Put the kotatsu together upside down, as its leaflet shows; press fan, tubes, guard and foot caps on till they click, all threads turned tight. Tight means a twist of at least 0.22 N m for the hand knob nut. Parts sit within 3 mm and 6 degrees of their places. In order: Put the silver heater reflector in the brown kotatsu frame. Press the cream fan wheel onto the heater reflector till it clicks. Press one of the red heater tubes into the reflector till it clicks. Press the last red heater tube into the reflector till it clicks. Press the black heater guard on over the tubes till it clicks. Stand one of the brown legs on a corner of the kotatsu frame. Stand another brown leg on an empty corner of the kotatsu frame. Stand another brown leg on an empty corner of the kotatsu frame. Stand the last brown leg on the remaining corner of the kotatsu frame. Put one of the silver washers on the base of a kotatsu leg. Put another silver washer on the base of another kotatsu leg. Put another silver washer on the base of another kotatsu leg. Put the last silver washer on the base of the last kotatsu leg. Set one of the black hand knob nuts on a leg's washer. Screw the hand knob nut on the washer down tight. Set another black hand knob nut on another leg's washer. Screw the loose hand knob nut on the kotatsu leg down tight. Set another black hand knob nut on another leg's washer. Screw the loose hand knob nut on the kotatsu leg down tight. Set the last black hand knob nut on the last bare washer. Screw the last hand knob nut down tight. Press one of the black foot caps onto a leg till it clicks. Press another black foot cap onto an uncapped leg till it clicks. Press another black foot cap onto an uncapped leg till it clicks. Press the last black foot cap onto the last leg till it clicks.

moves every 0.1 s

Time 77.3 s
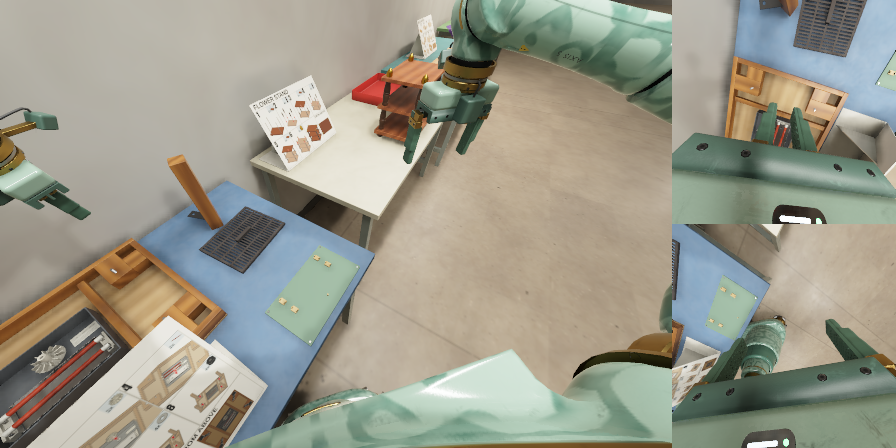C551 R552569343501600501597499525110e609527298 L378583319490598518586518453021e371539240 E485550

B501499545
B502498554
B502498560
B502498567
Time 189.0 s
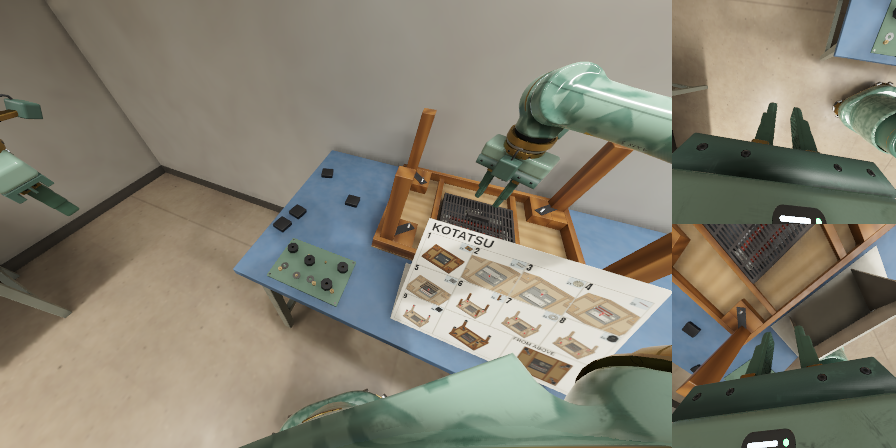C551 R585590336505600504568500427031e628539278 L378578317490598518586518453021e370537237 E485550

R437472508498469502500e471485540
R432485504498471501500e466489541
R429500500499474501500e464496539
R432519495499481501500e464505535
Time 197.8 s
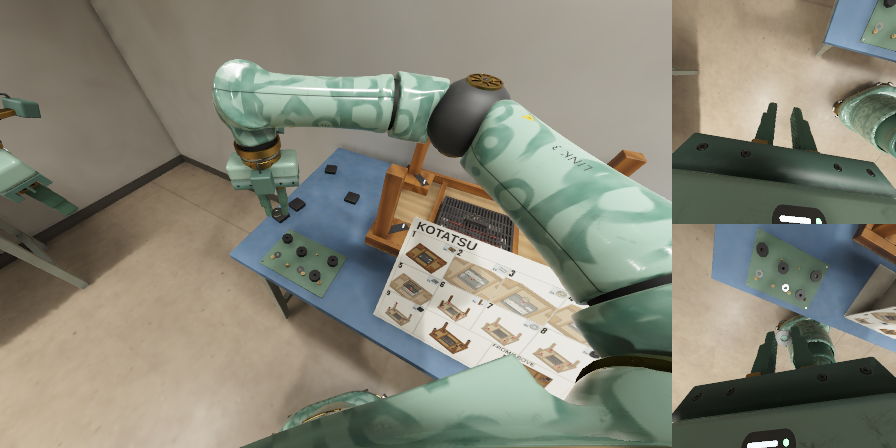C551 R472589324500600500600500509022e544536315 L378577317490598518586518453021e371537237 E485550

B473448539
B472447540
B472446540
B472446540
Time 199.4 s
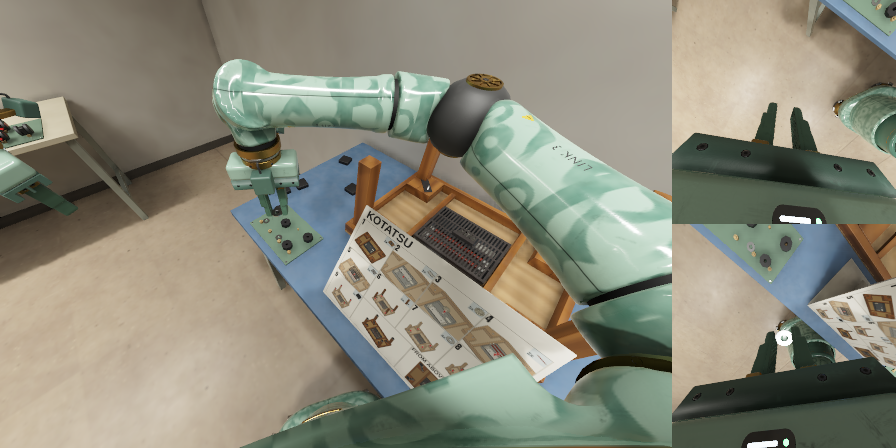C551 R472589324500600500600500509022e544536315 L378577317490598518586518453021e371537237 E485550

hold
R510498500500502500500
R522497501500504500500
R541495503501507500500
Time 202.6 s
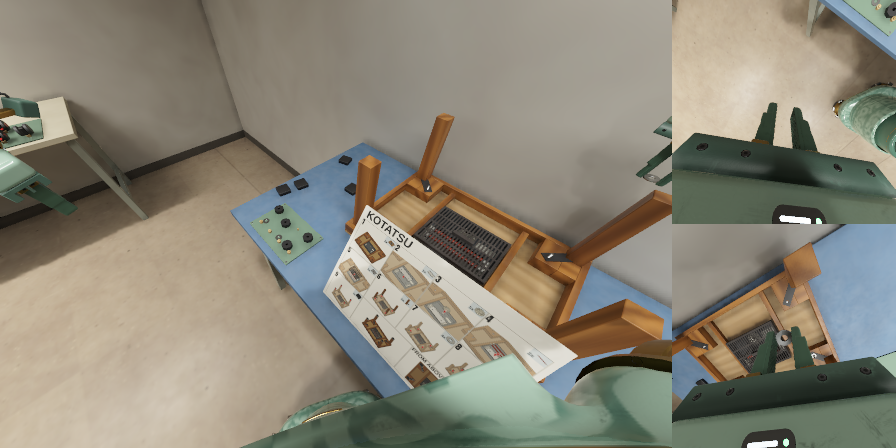C551 R663578334512599506546500411022e634539263 L378577317490598518586518453021e370537237 E485550

R502548500
R500550500
R500549500
R500549500
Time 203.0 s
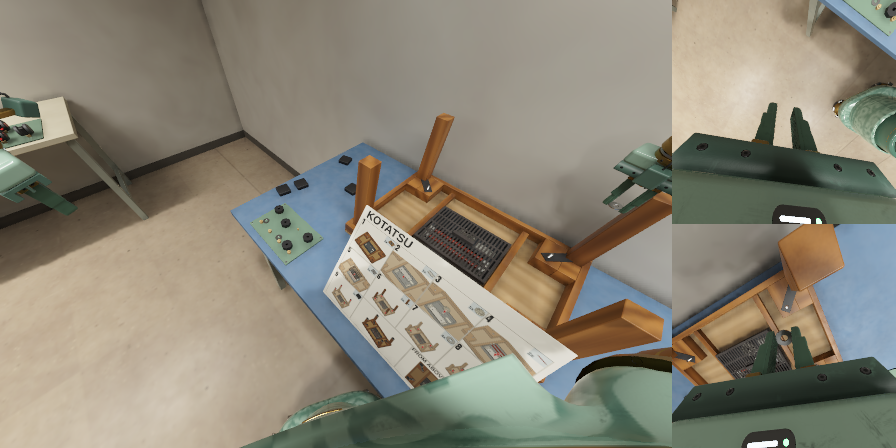C551 R664598334513599506546499411022e635541261 L378577317490598518586518453021e370537237 E485550

R500549500
R501550500
R500549501
R500549501
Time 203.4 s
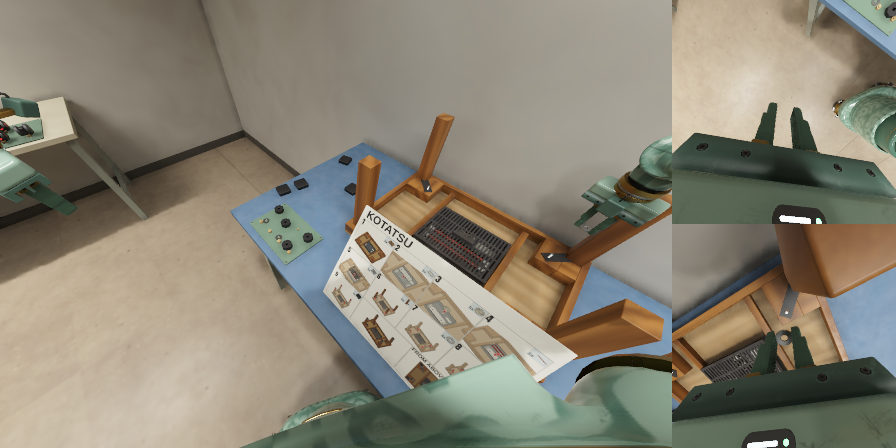C551 R664619334512599506546500411022e634543265 L378577317490598518586518453021e370537237 E485550

R500549500e492507519
R500548500e489509523
R501542501501501499500
R501534500
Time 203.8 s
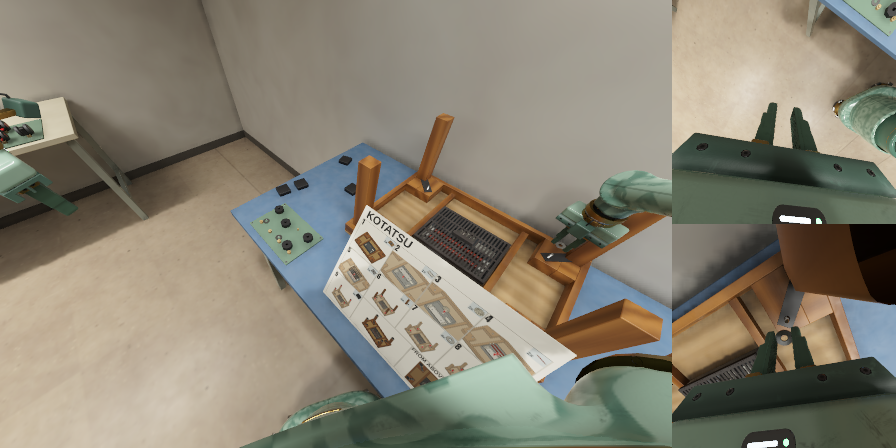C551 R663639334512599506545500411022e629548275 L378577317490598518586518453021e370537237 E485550

R501522500
R500510500
hold
hold
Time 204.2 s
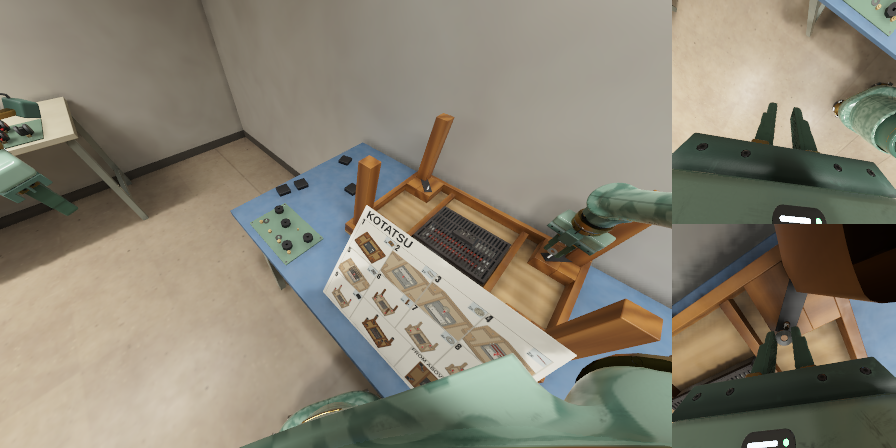C551 R664645334513599506545500411022e627551277 L378577317490598518586518453021e370537237 E485550

hold
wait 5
R503501500
R505502500
R506504499
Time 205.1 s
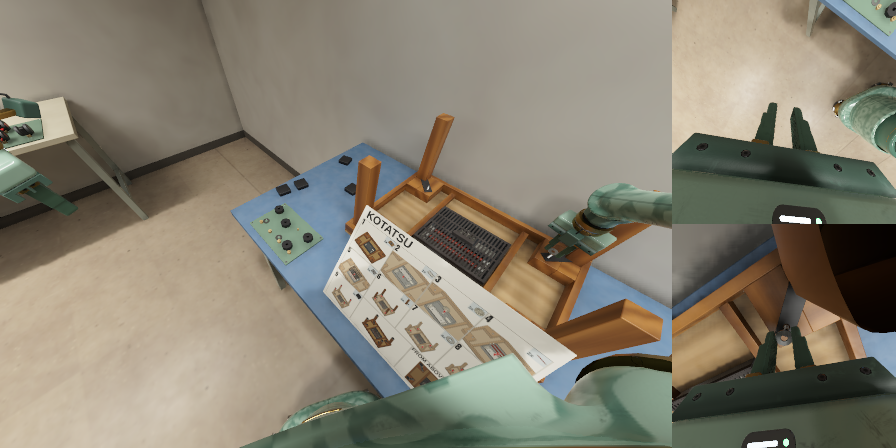C551 R665646334512599506545500411022e627551278 L378577317490598518586518453021e370537237 E485550

R506504499
R504506499
R502508500
R500510500
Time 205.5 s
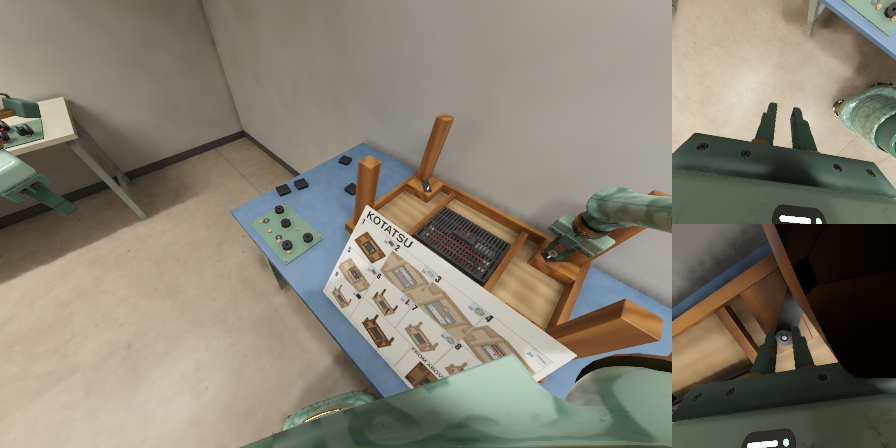C551 R666649334512599506545500411022e625554280 L378577317490598518586518453021e370537237 E485550

R500510500
R500508500
R501505499
hold
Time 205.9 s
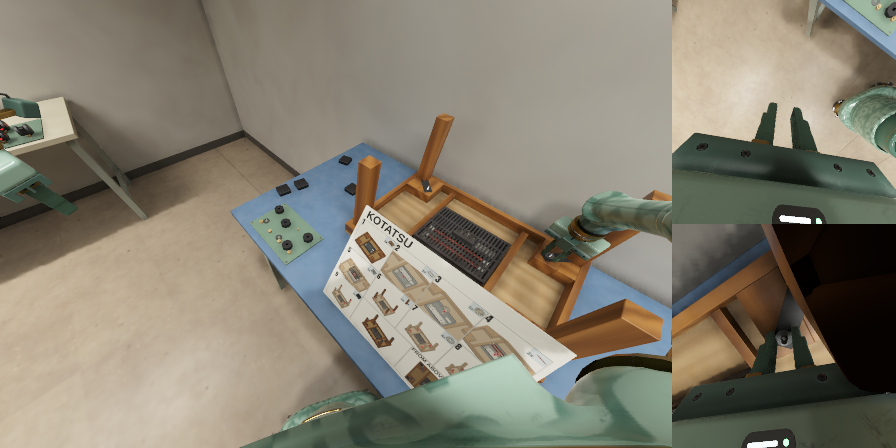C551 R666651334512599506545500411022e624557282 L378577317490598518586518453021e370537237 E485550

R500502500
hold
hold
R500502500501499500510
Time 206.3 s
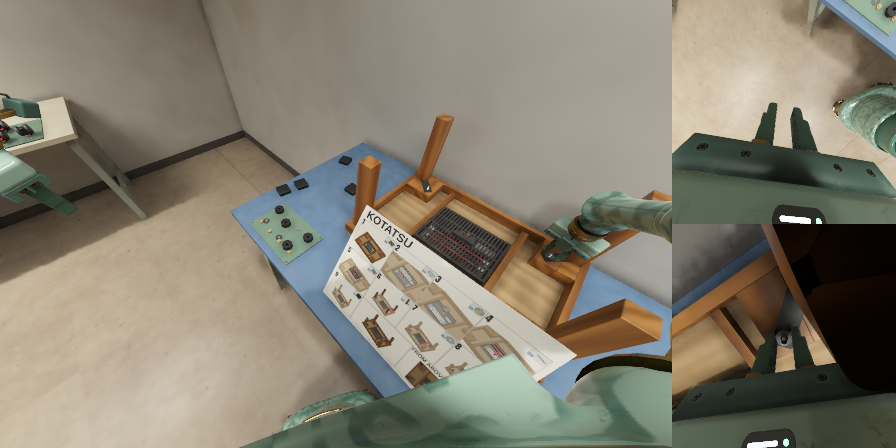C551 R666651334512599506545500411022e623558282 L378577317490598518586518453021e371537237 E485550

R500502500501499500509
R500502499500500500500
hold
hold
hold
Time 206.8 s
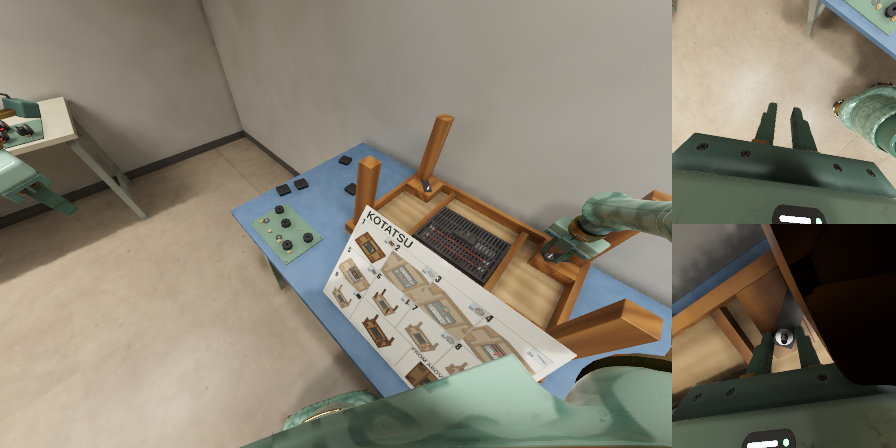C551 R666651334512599506545500411031e624557282 L378577317490598518586518453021e370537237 E485550

R500494500
R501485500
R501473499
R500469498
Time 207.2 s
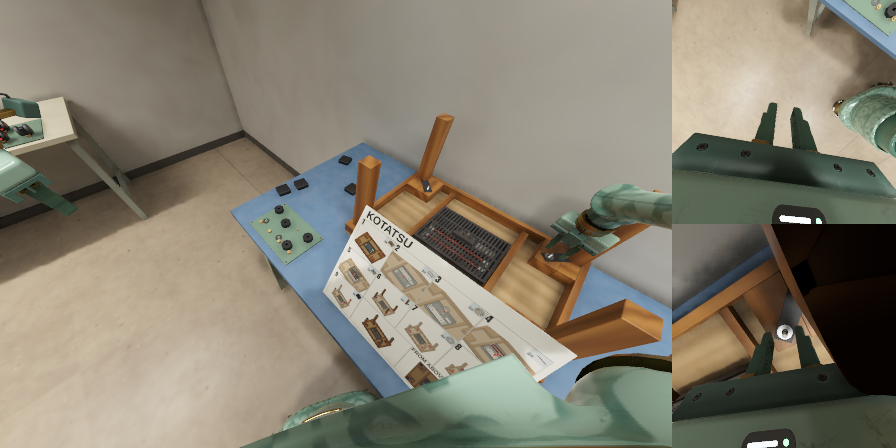C551 R666644334513599506545500411031e626553279 L378577317490598518586518453021e370537237 E485550

R500478499
hold
R500499500
hold
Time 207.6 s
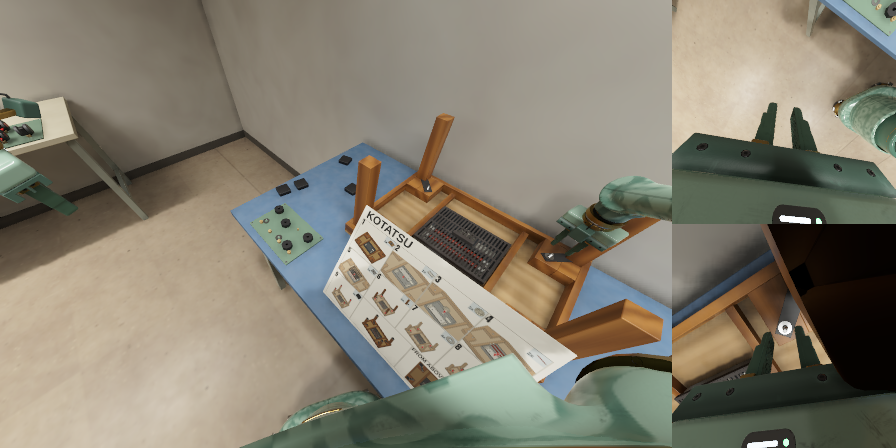C551 R667640334513599506545500411031e629549276 L378577317490598518586518453021e370537237 E485550

hold
B502503500
B505508499
B510513498
B514519498
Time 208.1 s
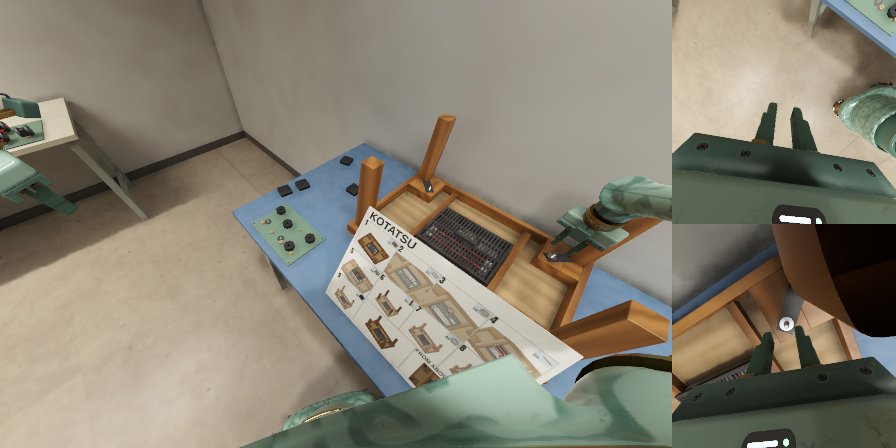C551 R666640334512599506545500411031e628549276 L378577317490598518586518453021e370537237 E485550

B517524497
B520528496
B524533495
B526536495
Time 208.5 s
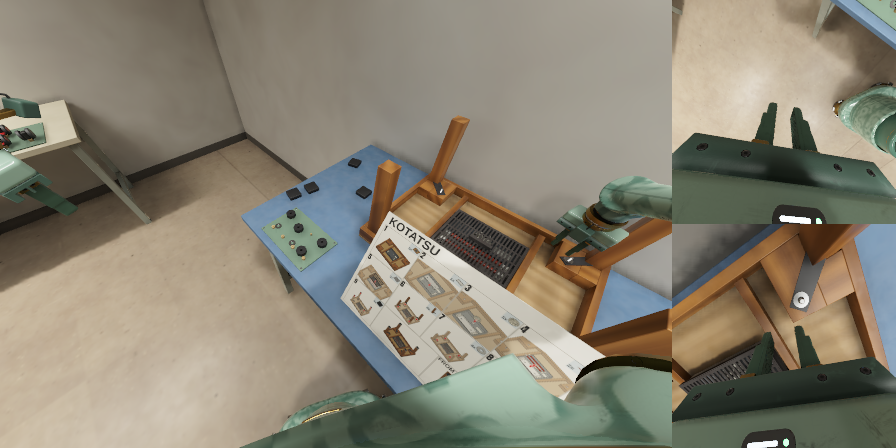C551 R666640334512599506545500411031e628549276 L378577317490598518586518453021e370537237 E485550

B528539495
B529540495
B530541494
B529541494
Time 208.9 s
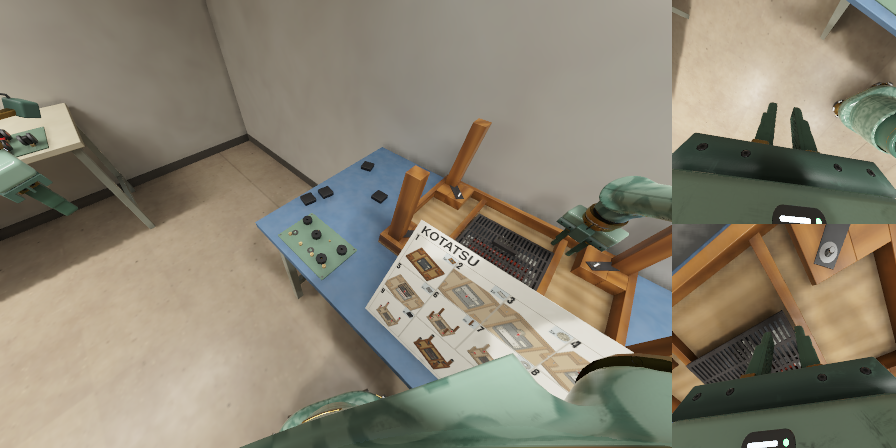C551 R666640334512599506545500411031e628549276 L378577317490598518586518453021e370537237 E485550

B528539495
B527537495
B525535495
B522531496
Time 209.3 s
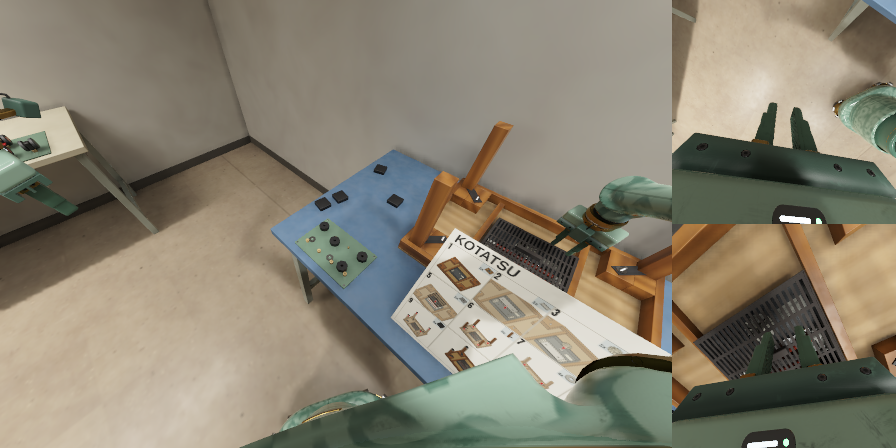C551 R667640334513599506545500411031e629549276 L378577317490598518586518453021e370537237 E485550

B519526497
B516521497
B512517498
B508511499
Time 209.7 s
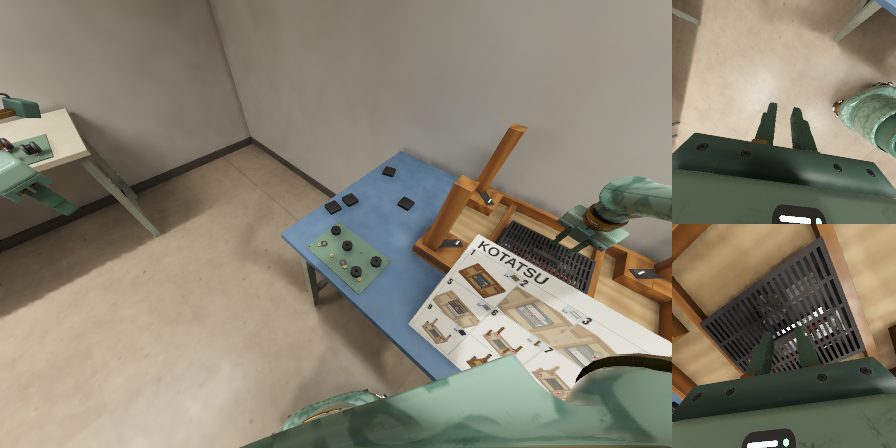C551 R667640334513599506545500411031e629549275 L378577317490598518586518453021e371537237 E485550

hold
hold
hold
hold
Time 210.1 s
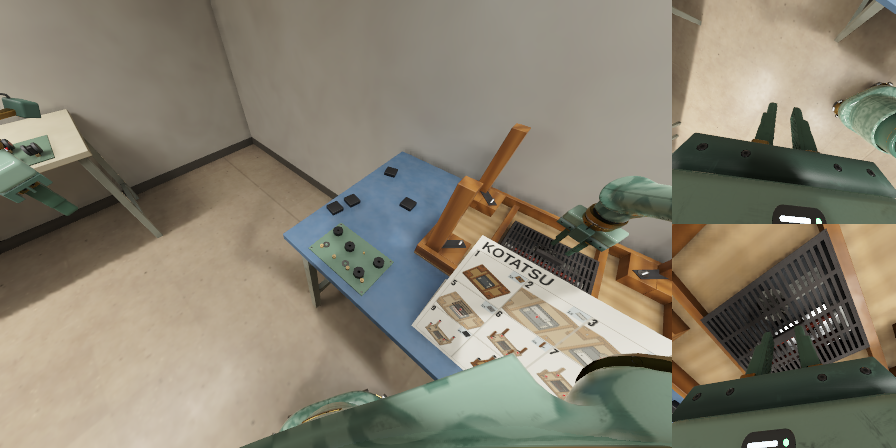C551 R666640334512599506545500411031e628549276 L378577317490598518586518453021e370537237 E485550

hold
hold
hold
R493495502500499500500
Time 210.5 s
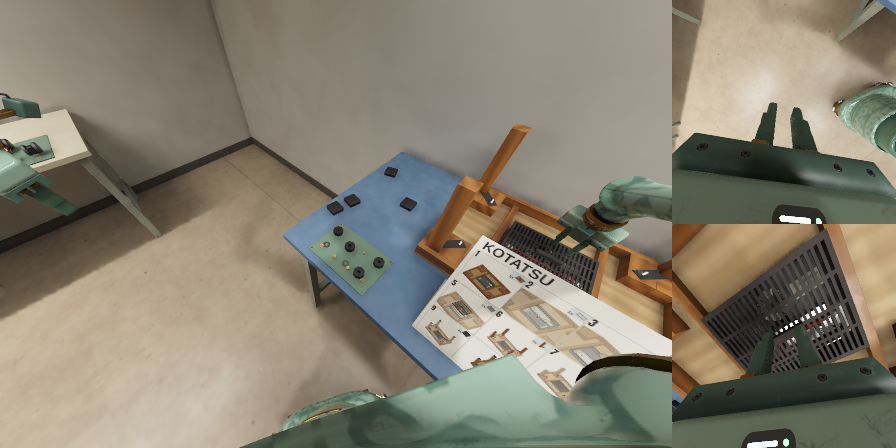C551 R667640334513599506545500411031e628549276 L378577317490598518586518453021e370537237 E485550

R483489506500497500500
R467480512500495501500
R455474516499493501500
R447469519499492501500
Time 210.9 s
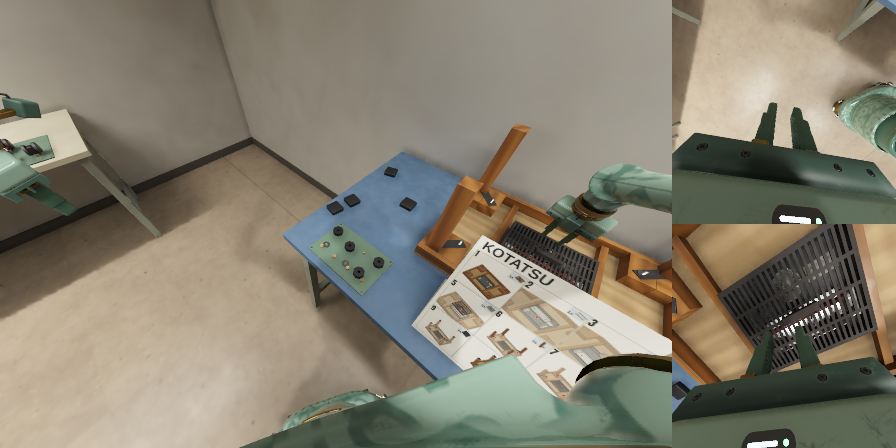C551 R654633339512599507551500414031e631546272 L378577317490598518586518453021e370537237 E485550

R444467520499491501500
R444466521499491501500
R444466521499491501500
R442465521499491501500
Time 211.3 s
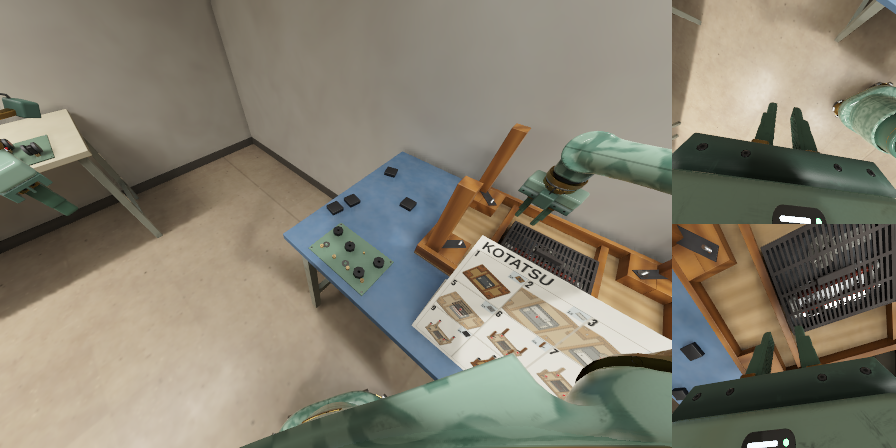C551 R632619348510599508561500421031e630543274 L378577317490598518586518453021e370537237 E485550

R441465521499491501500
R442466521499491501500e485488525
R443466521499491501500
R444466520499491501500
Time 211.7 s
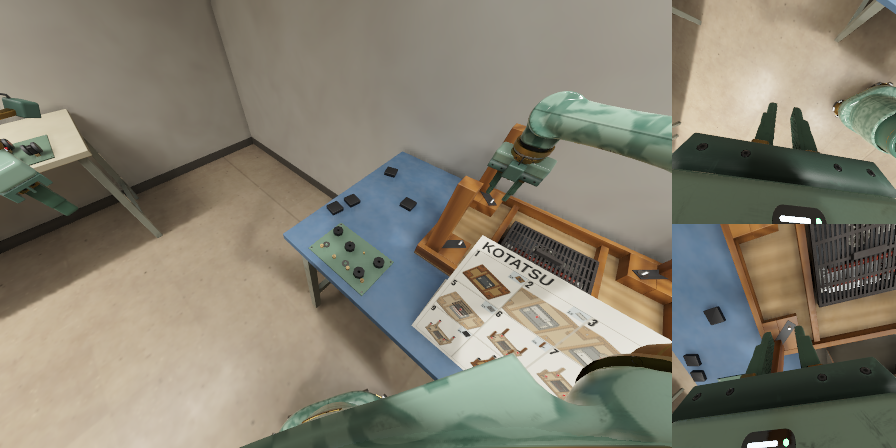C551 R608605357508599508571500429031e624539283 L378577317490598518586518453021e370537237 E485550

R442466520499491501500
R443466520499491501500
R443465521499491501500
R444466520499491501500
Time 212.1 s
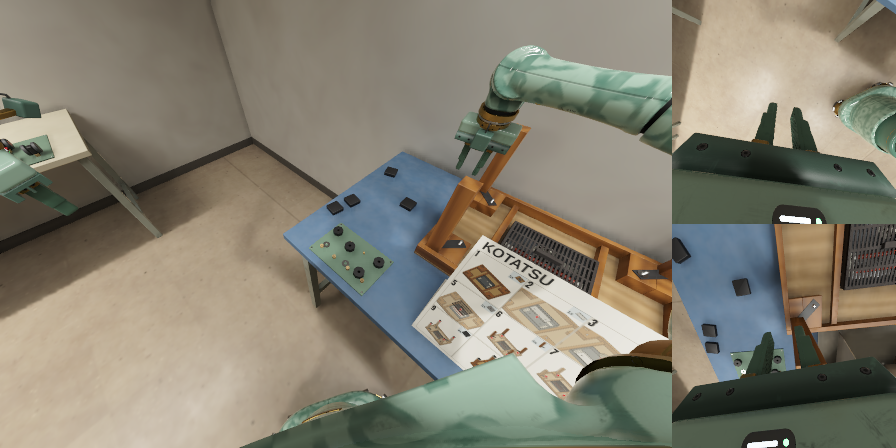C551 R585591365506600508579500439031e613533296 L378577317490598518586518453021e370537237 E485550

R443465521499490501500
R443467520499490501500
R443470517499490501500e453482523
R441482509500488501500
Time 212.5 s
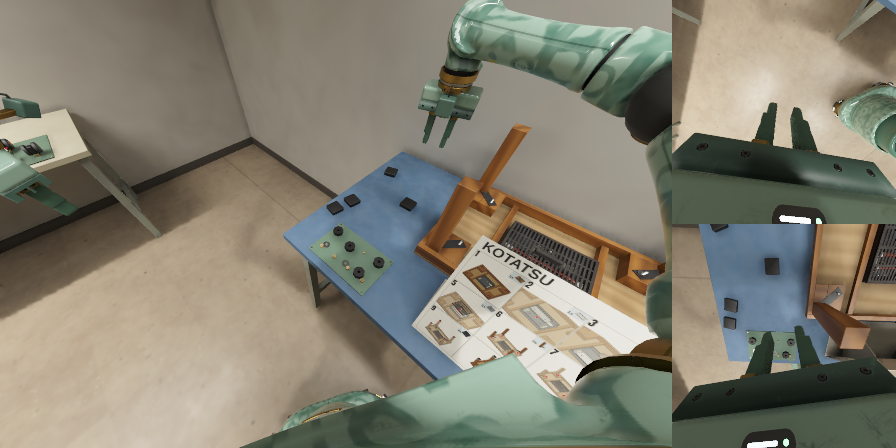C551 R561578374504600506587500451031e595526307 L378577317490598518586518453021e370537237 E485550

R442498498500486501500
R451521484499484501500
R459537473498483501503
R467547467498483500500
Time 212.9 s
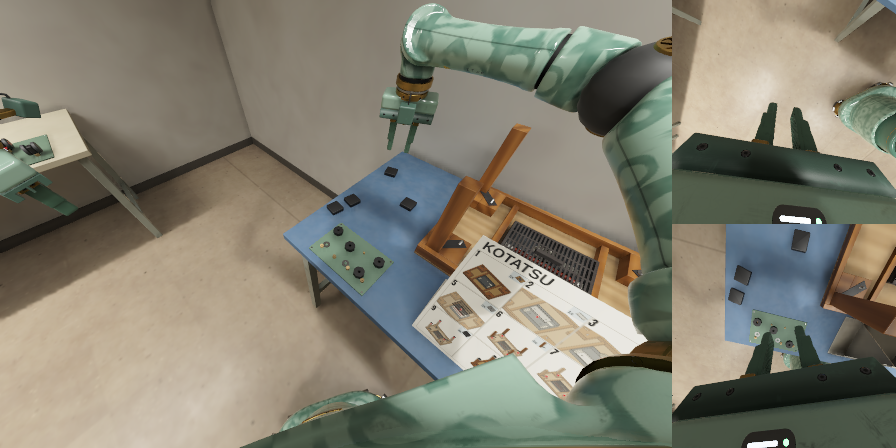C551 R540584369502600505596500471034e586528311 L378577317490598518586518453021e370537237 E485550

R469550465499484500500
R470551464499484501500
R471551464498484501500
R471550464498484500500
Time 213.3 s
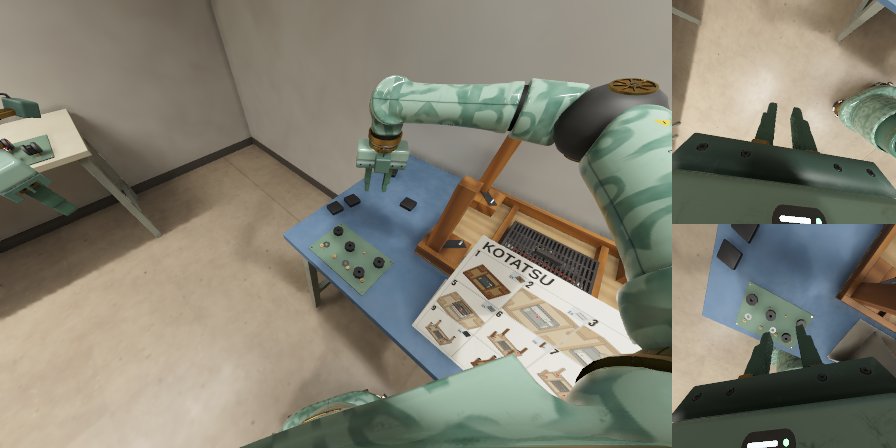C551 R527605355501600504600499494034e586538313 L378577317490598518586518453021e370537237 E485550

R471551464498484500503
R471551465498484501500
R473553467498485501500
R478554473499488500500
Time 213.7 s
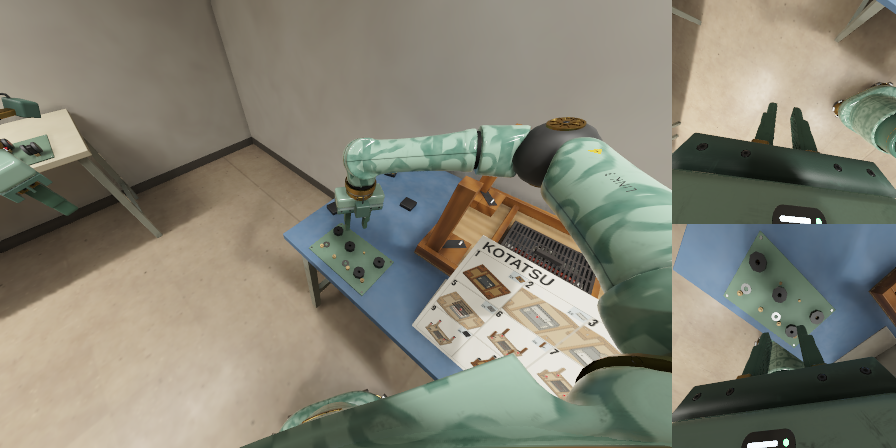C551 R514627340500600500598500518037e579550314 L378577317490598518586518453021e370537237 E485550

R485554481500492500500
R492551489500495500500e485528497
R497545496
R500532500
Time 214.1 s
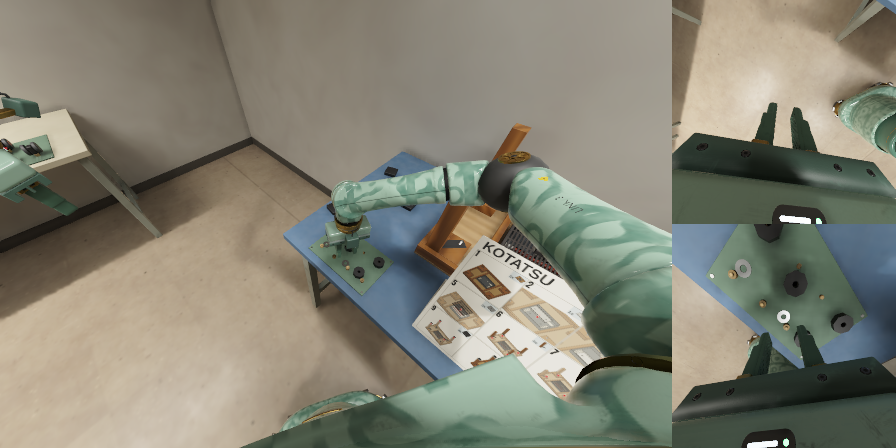C551 R510645335500600500597500526037e572562313 L378577317490598518586518453021e370537237 E485550

R501520501
R501509501
hold
hold
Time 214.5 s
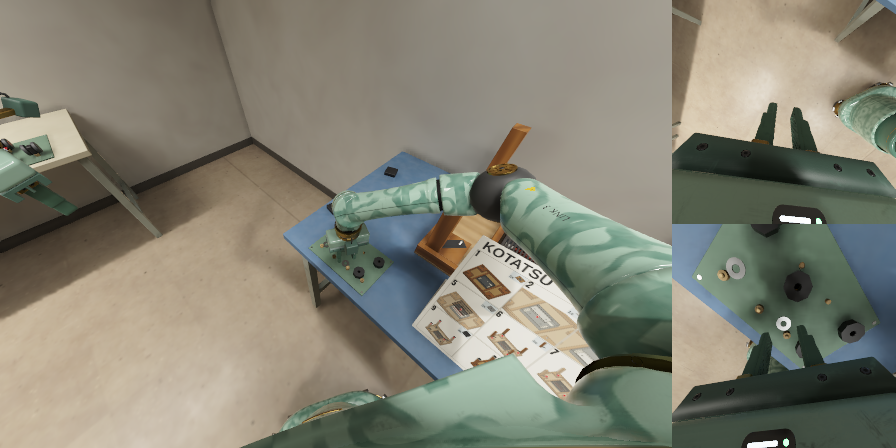C551 R510653335500600500597500526037e571565312 L378577317490598518586518453021e370537237 E485550

hold
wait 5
R500506500
R500513501
R500518501
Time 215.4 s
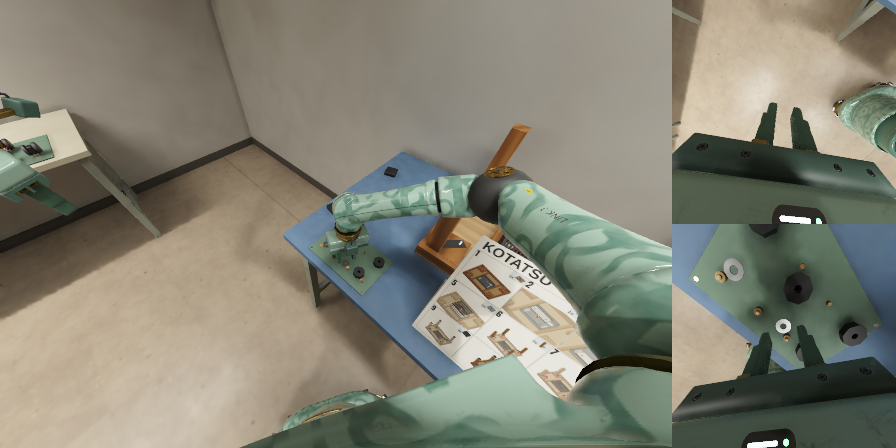C551 R510656335500600500597500526037e570567312 L378577317490598518586518453021e370537237 E485550

R500518501
R500515500
R500510500
R500505500
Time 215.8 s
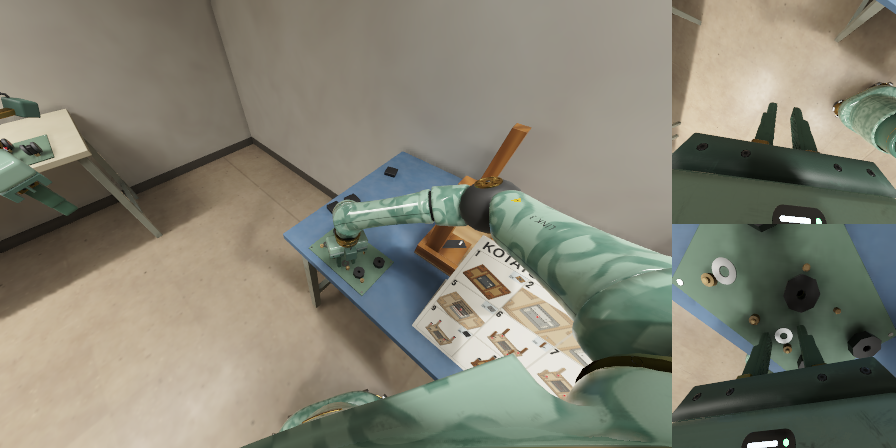C551 R510662336500600500597500526037e568571311 L378577317490598518586518453021e370537237 E485550

hold
R500502500500500500464
hold
hold
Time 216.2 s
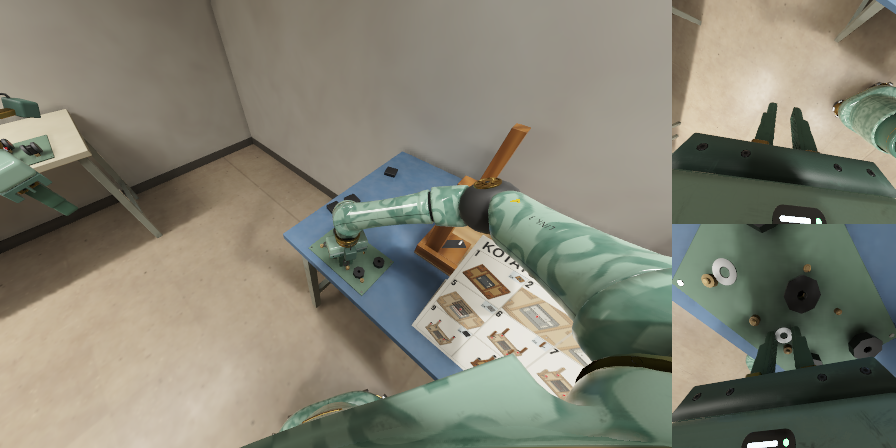C551 R510662336500600500597500526022e568571311 L378577317490598518586518453021e370537237 E485550

R501502499
hold
hold
R501495499
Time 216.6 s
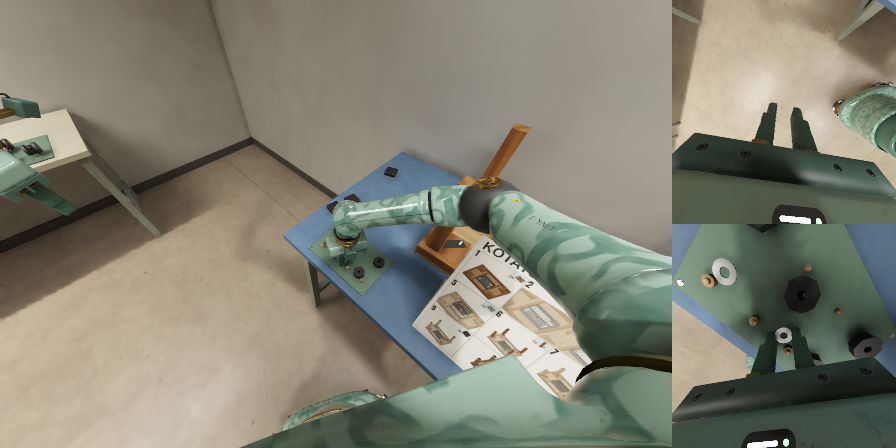C551 R510662336500600500597500526022e568571311 L378577317490598518586518453021e370537237 E485550

R501486499
R500468500
R500456499
R500456499
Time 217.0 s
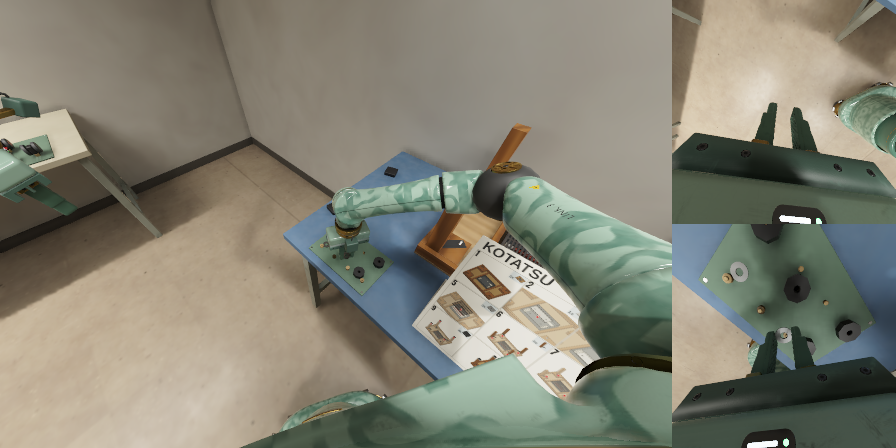C551 R510649335500600501597500526022e572565312 L378577317490598518586518453021e370537237 E485550

R500465499
R500479500
hold
hold
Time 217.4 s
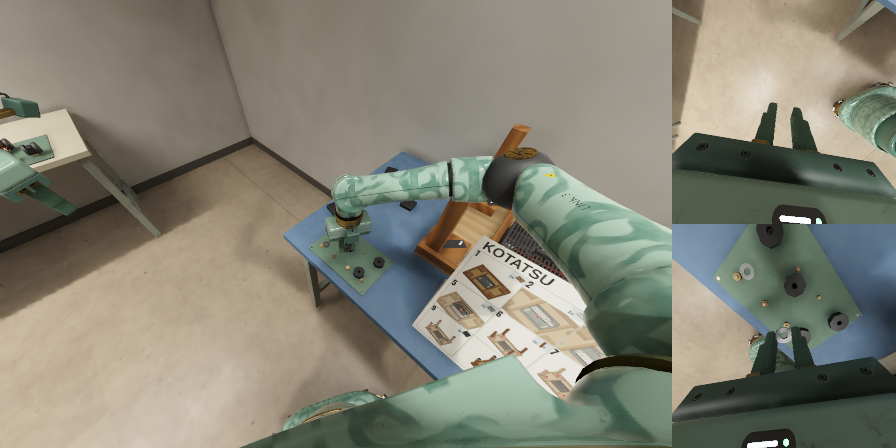C551 R510641336500600500597500526022e574559314 L378577317490598518586518453021e370537237 E485550

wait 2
R500499499
B502500500
B504499501
B507498501
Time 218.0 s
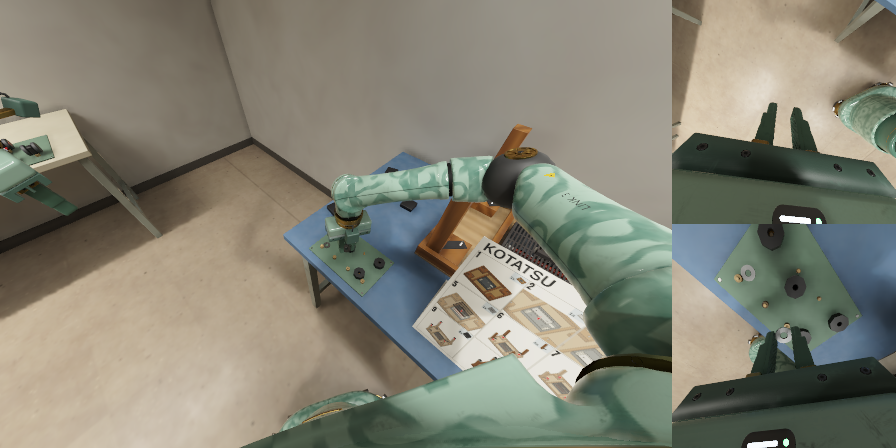C551 R510641336500600500597500526022e574559313 L378577317490598518586518453021e370537237 E485550

B510498502
B514497502
R500500500 B516496502
B518496503
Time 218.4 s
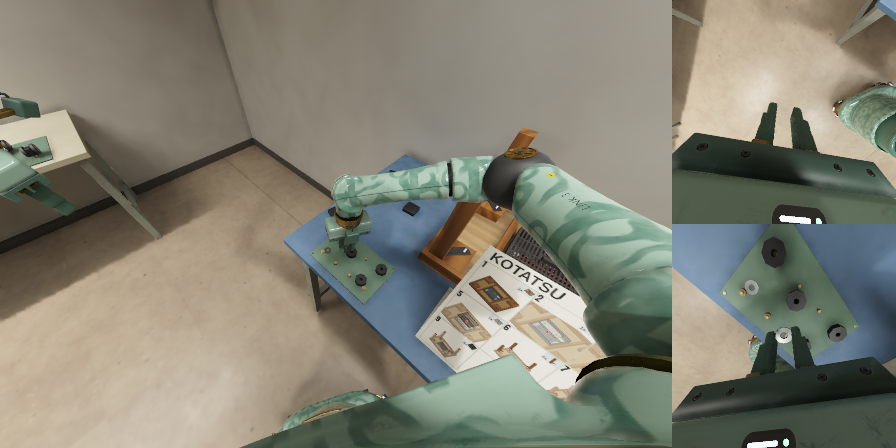C551 R510641336500600500597500526022e574559314 L378577317490598518586518453021e371537237 E485550

B520495503
B522495503
B523495504
B525494504
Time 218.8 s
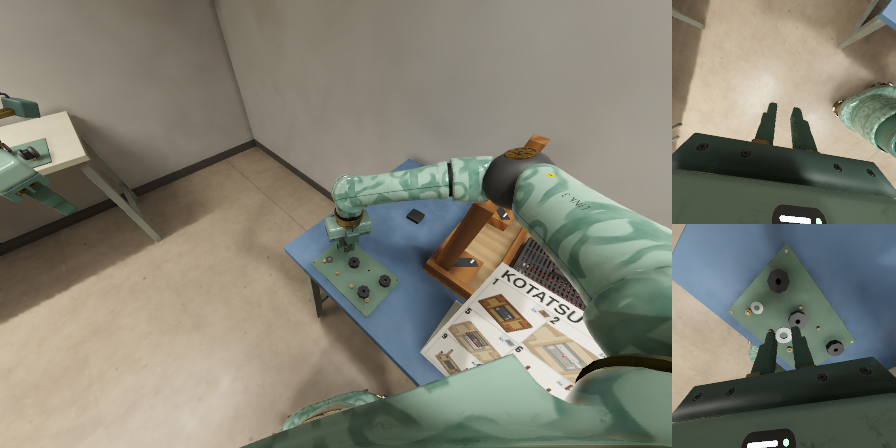C551 R510641335500600500597500526022e573559314 L378577317490598518586518453021e370537237 E485550

B526494504
B526494504
B526494504
B525494504
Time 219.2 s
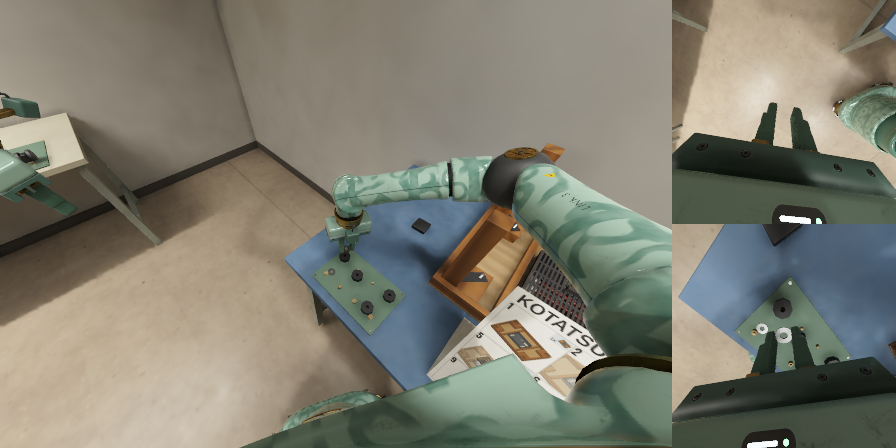C551 R510641335500600500597500526022e574559312 L378577317490598518586518453021e370537236 E485550

B524494503
B523494503
B522495503
B520496503
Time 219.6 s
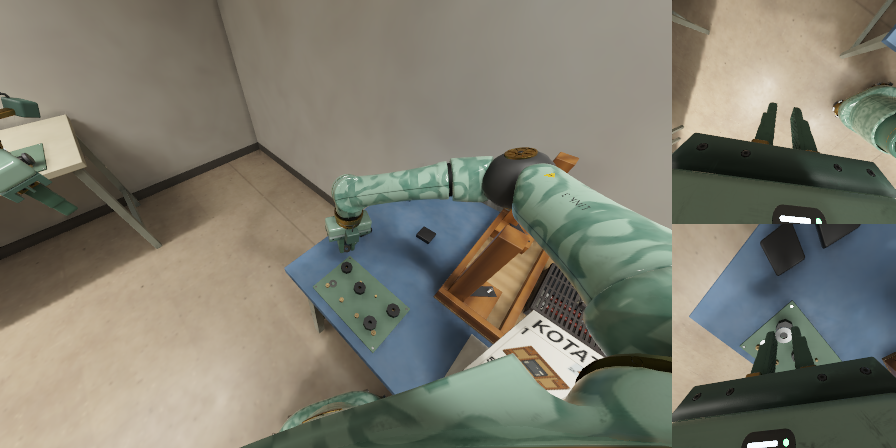C551 R510642335500600500597500526022e574559312 L378577317490598518586518453021e370537236 E485550

B518496503
B515496503
B512497502
B509498501
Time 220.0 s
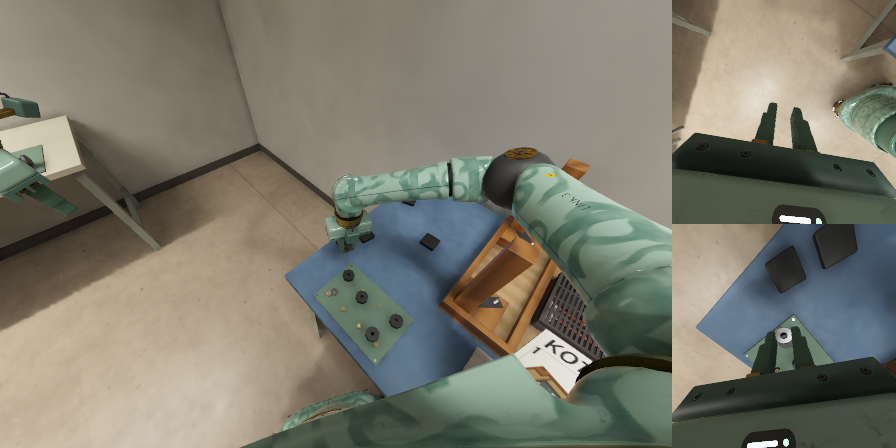C551 R510642335500600500597500526022e573559313 L378577317490598518586518453021e370537236 E485550

B506499501
hold
hold
hold
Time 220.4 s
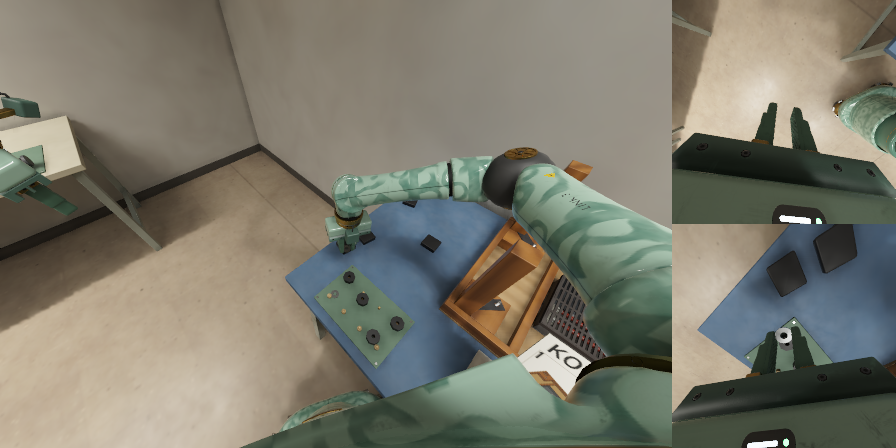C551 R510641336500600500597500526022e574559314 L378577317490598518586518453021e370537237 E485550

R507499500
R515500502500501500500
R529500505501503500500
R541499507501504500500
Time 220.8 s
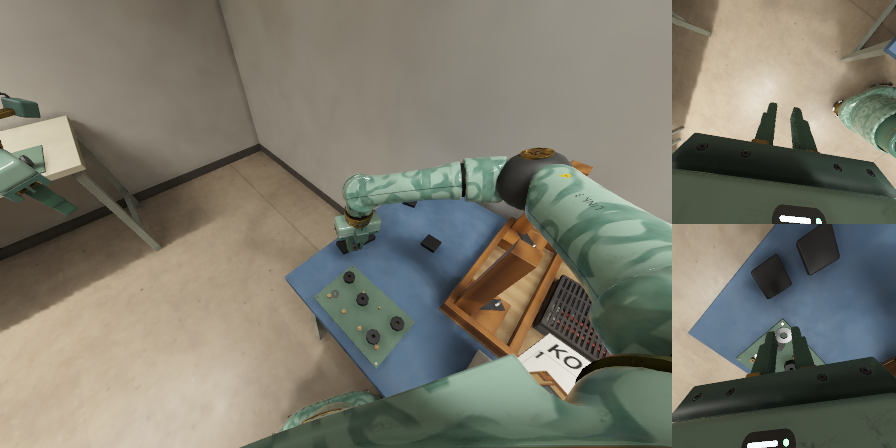C551 R518641337500600501597500523022e579559313 L378577317490598518586518453021e370537237 E485550

R551499509501504501500
R555500509501505501500
R557500509501505500500
R557499510501505500500
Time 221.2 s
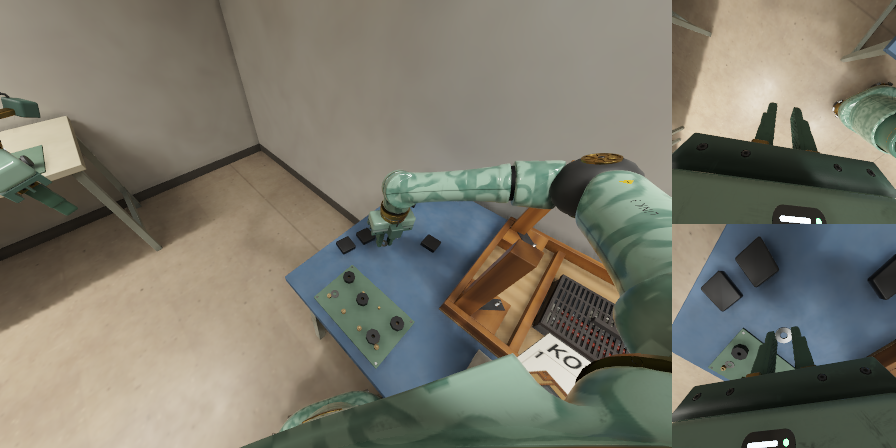C551 R541641341499600502599500517022e596557306 L378577317490598518586518453021e370537237 E485550

R558499510501505500500
R558500510501505500500
R558500510501505500500
R557500510501505499500
